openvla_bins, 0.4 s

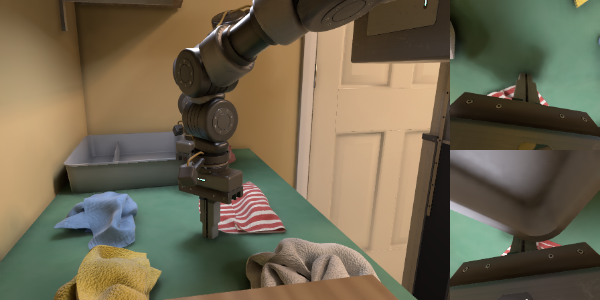R -71 89 848, -1 97 22, 57 -18 80, 3. L -27 149 604, -1 97 25, -82 -15 55, 2. Base. Camera 301, 0 -97 -24

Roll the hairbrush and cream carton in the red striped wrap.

131 126 122 130 128 127 15 130 123 132 125 129 127 12 128 128 128
